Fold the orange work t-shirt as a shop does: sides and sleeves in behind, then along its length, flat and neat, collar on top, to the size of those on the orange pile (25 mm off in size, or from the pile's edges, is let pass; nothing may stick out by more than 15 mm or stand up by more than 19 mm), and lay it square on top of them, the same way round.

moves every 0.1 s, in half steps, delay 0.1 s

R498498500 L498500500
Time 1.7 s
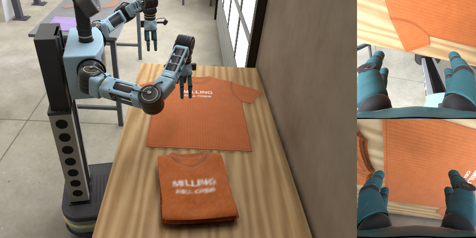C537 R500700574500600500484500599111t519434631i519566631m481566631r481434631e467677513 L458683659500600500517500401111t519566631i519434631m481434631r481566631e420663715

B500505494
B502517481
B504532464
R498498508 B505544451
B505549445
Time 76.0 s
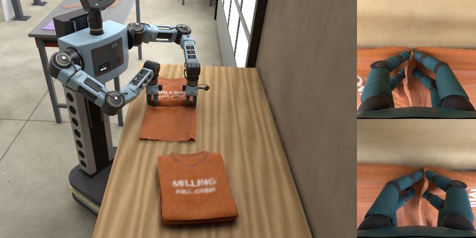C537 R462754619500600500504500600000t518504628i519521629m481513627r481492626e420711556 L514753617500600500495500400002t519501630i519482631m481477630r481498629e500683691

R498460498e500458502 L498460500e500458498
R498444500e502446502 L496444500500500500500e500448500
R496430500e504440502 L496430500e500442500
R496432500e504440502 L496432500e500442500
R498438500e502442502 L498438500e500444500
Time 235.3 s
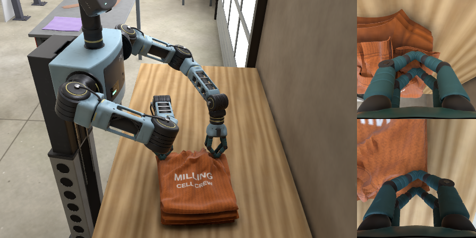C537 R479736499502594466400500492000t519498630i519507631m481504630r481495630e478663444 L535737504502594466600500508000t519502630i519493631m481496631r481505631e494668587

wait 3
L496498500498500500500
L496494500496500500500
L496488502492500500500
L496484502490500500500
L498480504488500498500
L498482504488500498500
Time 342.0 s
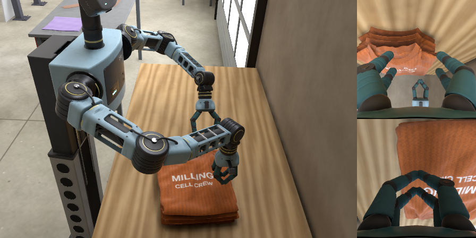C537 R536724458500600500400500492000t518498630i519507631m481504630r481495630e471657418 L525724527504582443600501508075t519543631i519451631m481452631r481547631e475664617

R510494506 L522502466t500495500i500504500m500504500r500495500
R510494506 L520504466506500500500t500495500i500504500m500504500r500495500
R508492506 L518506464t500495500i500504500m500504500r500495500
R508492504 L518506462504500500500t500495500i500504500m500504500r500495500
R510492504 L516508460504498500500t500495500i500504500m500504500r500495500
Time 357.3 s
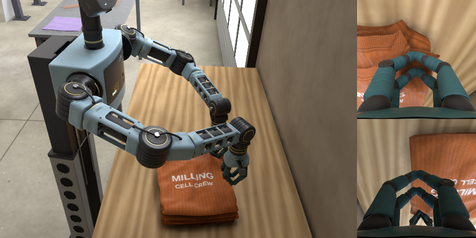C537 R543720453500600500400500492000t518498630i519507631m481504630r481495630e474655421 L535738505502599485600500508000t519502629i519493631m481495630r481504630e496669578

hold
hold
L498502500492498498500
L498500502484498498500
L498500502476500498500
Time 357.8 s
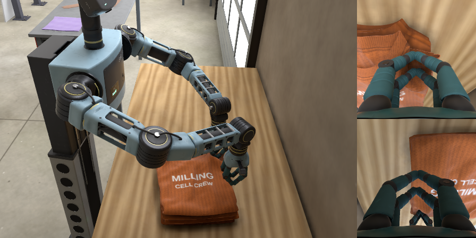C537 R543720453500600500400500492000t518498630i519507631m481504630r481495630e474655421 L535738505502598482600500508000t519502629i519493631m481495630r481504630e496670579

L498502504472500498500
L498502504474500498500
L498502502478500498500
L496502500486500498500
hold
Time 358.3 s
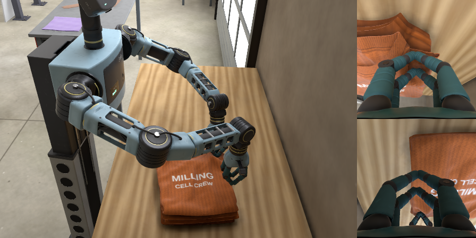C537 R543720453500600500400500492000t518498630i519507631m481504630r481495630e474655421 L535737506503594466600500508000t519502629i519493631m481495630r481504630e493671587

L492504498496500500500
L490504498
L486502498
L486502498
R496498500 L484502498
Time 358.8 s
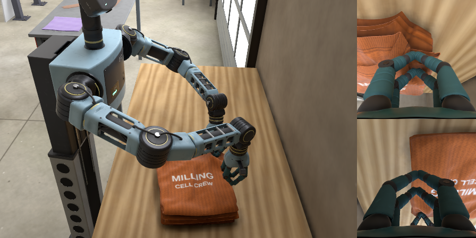C537 R543720453500600500400500492000t518498630i519507631m481504630r481495630e474655421 L534737505503593464600500508000t519502630i519493631m481495630r481504630e492672589

L486502498
L488502498
L490502498
L492502500
hold
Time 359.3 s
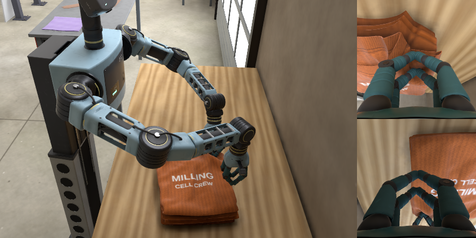C537 R543720453500600500400500492000t518498630i519507631m481504630r481495630e474655421 L532737505503593464600500508000t519502630i519493631m481495630r481504630e491672589

hold
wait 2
L498496500
L498490502498500500500
L500478506496500500500
L502470510494500500500
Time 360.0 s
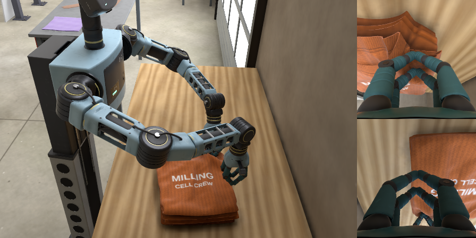C537 R543720453500600500400500492000t518498630i519507631m481504630r481495630e474655421 L532737505503593463600500508000t519502630i519493631m481495630r481504630e491672590

L502462514492500500500
L500460516492500500500
L500462518492500500500
L498466522492500500500
L498470526492500500500
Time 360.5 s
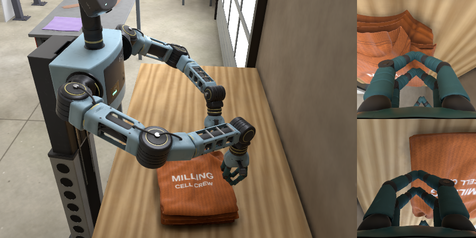C537 R543720453500600500400500492000t518498630i519507631m481504630r481495630e474655421 L533729508503591459600500508000t519502630i519493631m481495630r481504630e490670595

L496472530492500500500t500473481
L496474536492500498500
L494478540492500500500t500473480
L491482542492500500500
L492484540492500500500
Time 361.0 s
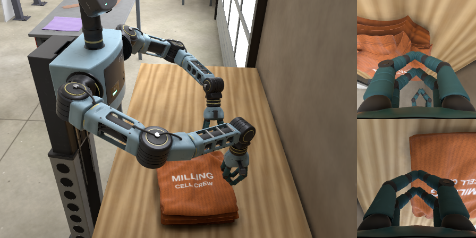C537 R543720453500600500400500492000t518498630i519507631m481504630r481495630e474655421 L532724515504588453600500508000t519502629i519493631m481495630r481504630e487667603

L492488534
L494492528496500500500
hold
hold
hold
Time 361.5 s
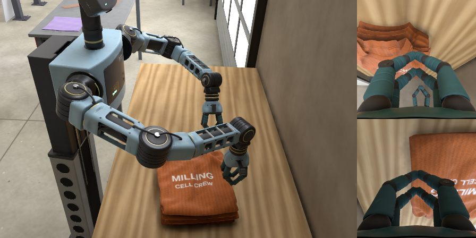C537 R543720453500600500400500492000t518498630i519507631m481504630r481495630e474655421 L531722521504587450600500509000t519502629i519493631m481495630r481504630e483665609

hold
L500498494
L504500484
L508502472
L510504462
L511506456
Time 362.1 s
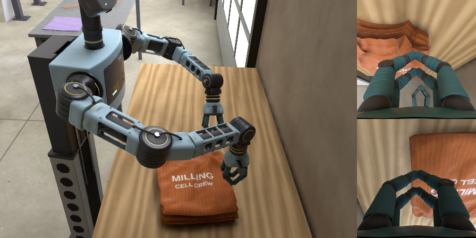C537 R543720453500600500400500492000t518498630i519507631m481504630r481495630e474655421 L532722518504587450600500508000t519502629i519493631m481495630r481504630e484666607

L511510454
L511514456
L511516458
L508518460
L506520462
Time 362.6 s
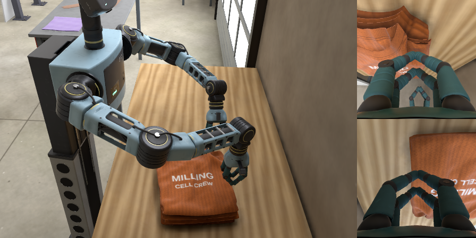C537 R543720453500600500400500492000t518498630i519507631m481504630r481495630e474655421 L535725509504587450600501508000t519502629i519493631m481495630r481504630e488669600

L502524464
L500528468
L500532474
L500534482
L498530490
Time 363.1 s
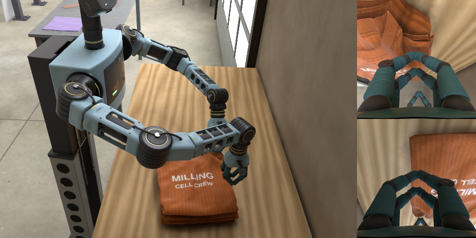C537 R543720453500600500400500492000t518498630i519507631m481504630r481495630e474655421 L536731503504587450600500508000t519502629i519493631m481495630r481504630e490672593

L496524496
L498514500t500472480
hold
hold
hold
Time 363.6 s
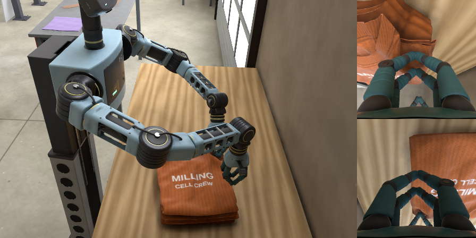C537 R543720453500600500400500492000t518498630i519507631m481504630r481495630e474655421 L536735502504587450600500508000t519502630i519493631m481495630r481504630e490674591

L498502500
hold
L496502504
L496502506
L498500510
L498500512
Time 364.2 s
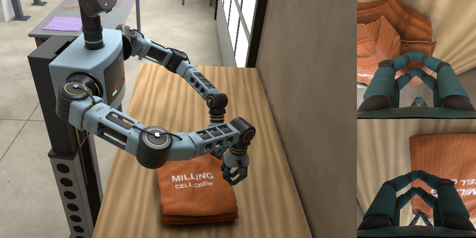C537 R543720453500600500400500492000t518498630i519507631m481504630r481495630e474655421 L536736502504587450600500508000t519502630i519493631m481495630r481504630e489674591

L498498514
L496500514
L496500512
L498500510
hold
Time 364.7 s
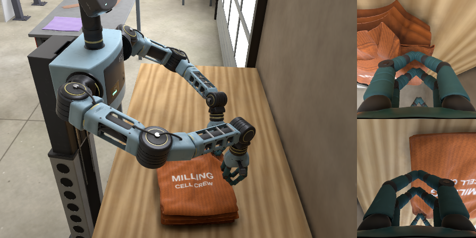C537 R543720453500600500400500492000t518498630i519507631m481504630r481495630e474655421 L536736505504587450600500508000t519502630i519493631m481495630r481504630e489674593

L498498504
hold
hold
R496498500 L498492500
R494496502 L498484502
R490496502 L498474502
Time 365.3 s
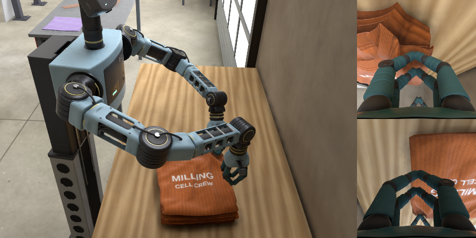C537 R543720453500600500400500492000t518498630i519507631m481504630r481495630e474655421 L536735505504587450600500508000t519502630i519493631m481495630r481504630e488674593

R490494504 L498468502
R490496502 L498474502
hold
R496498500
hold
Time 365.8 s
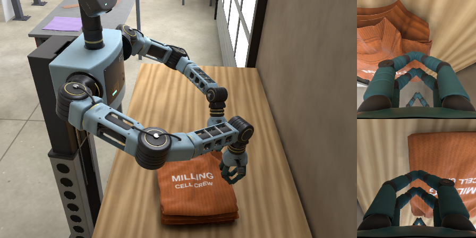C537 R542719454500600500400500492000t518498630i519507631m481504630r481495630e473655419 L536731506504587450600500508000t519502630i519493631m481495630r481504630e489672595

Lt500473481
hold
R494498502t500521486i500463472m500467474r500534474 L496492502498500500500t500480487i500535474m500533475r500468475
R490494504t500491504i500495499m500498500r500503500 L496482506t500512504i500501500m500499500r500501501
R484492504t500453506i500542505m500545506r500456506 L494474514496500500500t500551504i500451503m500450503r500551504
R482490506t500444503i500559500m500561501r500442501 L492470524496500500500t500564499i500437498m500437499r500567498
R480490508t500449498r500443499 L486472536494502500500t500555495i500438495m500438495r500563495
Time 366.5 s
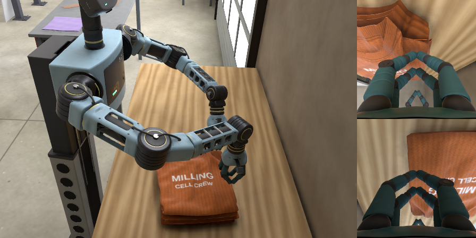C537 R541719454500600500400500492006t518487634i519509633m481509632r481491633e473655419 L536728507504586450600500509009t519515634i519489632m481489632r481510632e488671596

R480490508t500471494m500534494r500465494 L481476550494502500500t500531492
R480490508 L477480558494500500500t500513495
R480490508t500495498 L473482564494500500500
R480490508r500498499 L469486562494500500500
R480490508 L467492558494500500500r500501499
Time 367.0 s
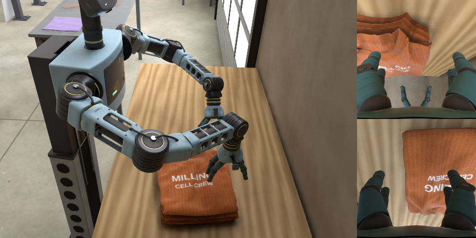C537 R537717456500600500400500492111t518434631i519565632m481565631r481435632e472654416 L532724517505584446600500508111t519572627i519428628m481428628r481572628e483668607

R480490508 L467496552494502500500
R480490508i500501500 L465498546494502500500
R480490506 L463498542494502500500
R480490506 L461500542494500500500
R480490506 L458500539
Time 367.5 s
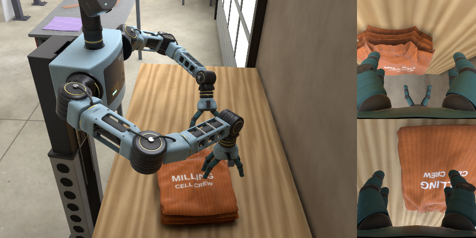C537 R533715458500600500400500492111t518434631i519566631m481566631r481434631e470654414 L526722527505581442600500508111t519573627i519428628m481427627r481573627e475664617

R480490508 L454500539494500500500
R480490508 L450500535
R480490506 L448502535494502500500
R482490506 L448500533494502500500
R482492506 L448500531494502500500
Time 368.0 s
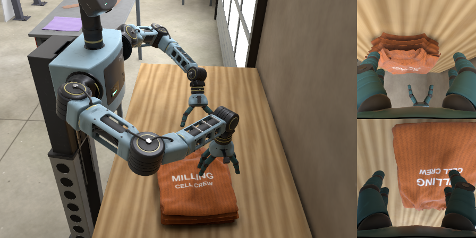C537 R530713459500600500400500492111t518434631i519566631m481566631r481434631e469653412 L516723536505579439600500508111t519573627i519428628m481427627r481573627e466658625

R484492506 L450500525
R484492504 L456502521496500500500
R486494504 L464502516496500500500
R490496502 L470500512
L478500508
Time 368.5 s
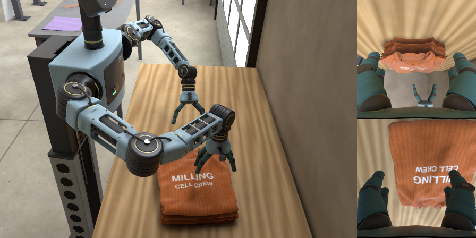C537 R527712460500600500400500492111t518434631i519566631m481566631r481434631e468653411 L507723541505577436600499508111t519573627i519428628m481427627r481573627e459651630

R496498500
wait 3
L498498498
hold
hold
R496500496
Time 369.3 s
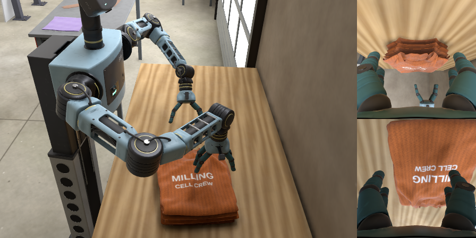C537 R526712461500600500400500492111t518434631i519566631m481566631r481434631e468653411 L505723542505576436600500508111t519573627i519428628m481427627r481573627e457649631

hold
hold
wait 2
R490498498
R480498498
R468498498
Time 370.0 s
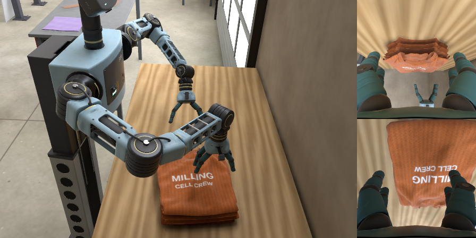C537 R526712460500600500400500492111t518434631i519566631m481566631r481434631e468653410 L505723542505576436600500508111t519573627i519428628m481427627r481573627e457649631

R456498497
R450500495
R446500495
R446500493
R446498493
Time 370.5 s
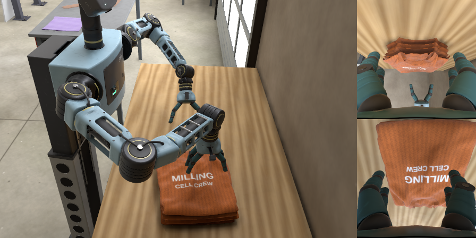C537 R518712460501600500400501492111t518434631i519566631m481566631r481434631e464653405 L505723542505576436600500508111t519573627i519428628m481427627r481573627e457649631

R448498495
R448500495
R456500495
R464500496
hold
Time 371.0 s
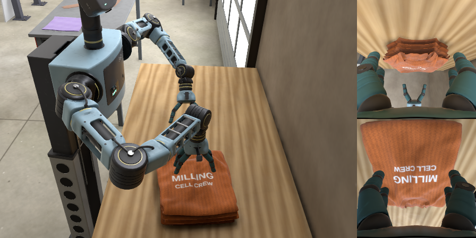C537 R507712459501600500400501492111t518434631i519566631m481566631r481434631e458654400 L505723542505576436600500508111t519573627i519428628m481427627r481573627e457649631

hold
hold
hold
L502498498t500496503i500506503m500505503r500495503
R496498500 L506498496
L512498492t500495503m500506503
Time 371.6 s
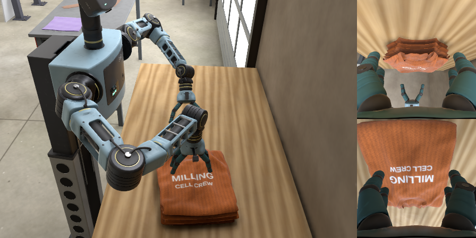C537 R505712459500600500400500492111t518434631i519566631m481566631r481434631e457654399 L505723542505577436600500508111t519572628i519428628m481428628r481573627e458649631

L516500490502500500500t500493502i500505502m500506502r500495502
L520500486t500493501i500504501m500506501r500495501
L524498484504500500500i500505501m500504501
L528498480t500495500i500506500m500506500r500493501
L532498478504500500500t500495500i500505500m500505500r500494500
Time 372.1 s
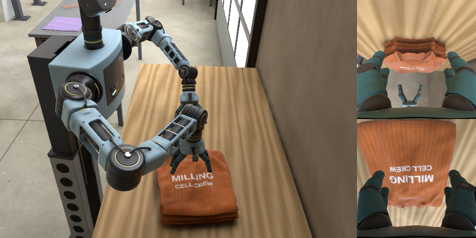C537 R505711459500600500400500492111t518434631i519566631m481566631r481434631e457654399 L509723540505577437600500507110t519563631i519436631m481437631r481565631e460652629

L534498476t500495500i500505500m500505500r500494500
L536498474504500500500t500495500i500505500m500505500r500495500e534524476
L534498472504498500500t500495500i500505500m500505500r500494500
L534498470504498500500t500495500i500504500m500505500r500494500
L530498470504500498500t500495500i500504500m500504500r500495500
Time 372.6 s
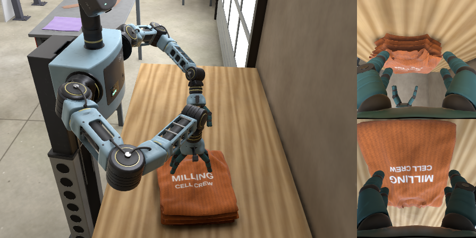C537 R505711459500600500400500492111t518434631i519566631m481566631r481434631e457653399 L516723535504579438600501508095t519555631i519444631m481444631r481557631e466658625

L530498470504500498500t500495500i500504500m500504500r500495500
L528498470506500498500t500495500i500504500m500504500r500494500
L528498468t500495500i500504500m500505500r500494500
L526498468504498500500t500495500i500504500m500505500r500494500
L524498466504498500500t500495500i500505500m500505500r500494500
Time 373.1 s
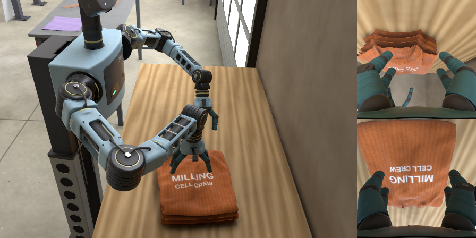C537 R505711459500600500400500492111t518434631i519566631m481566631r481434631e457653399 L523723529504581441600500507082t519548631i519449631m481450631r481549631e473662619

L522498466504500500500t500495500m500505500r500494500
L522498466504500500500t500495500i500505500m500505500r500494500
L520500464504500500500t500495500i500505500m500505500r500494500
L520502462504500500500t500495500i500505500m500505500r500495500
L521504458504500500500t500495500i500505500m500505500r500495500
